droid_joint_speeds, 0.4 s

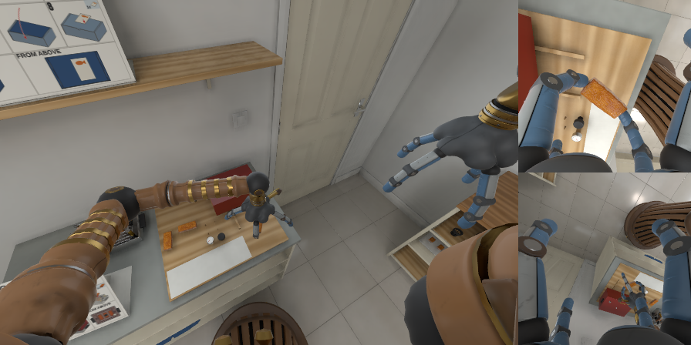R joints 104 95 -64 136 113 -104 -54, 355 -481 529, 0 0 -100, 0 100 0, 195, tips 0 -110 179, 109 0 179, 0 109 179, -109 0 179. L joints 23 62 -100 110 60 -90 165, 502 -58 126, 1 -1 -100, -24 -97 0, 195, tips 0 141 158, 51 0 181, 0 -140 161, -51 0 181. Torso joints 524. Base. Camera 113 -14 906, 66 -8 -75, -12 -99 0

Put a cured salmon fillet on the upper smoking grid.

[0.00, 0.00, 0.00, 0.00, 0.00, 0.00, -0.01, 0.00, 0.000, 0.000, 0.000, 0.000, 0.000, 0.000, 0.000, 0.000, 0.000, 0.000, 0.000, 0.000, 0.59, 0.07, -0.14, 0.25, 0.01, 0.03, -0.09, 0.00, 0.000, 0.000, 0.000, 0.000, 0.000, 0.000, 0.000, 0.000, 0.000, 0.000, 0.000, 0.000, -0.001, 0.000, 0.000, 0.000]
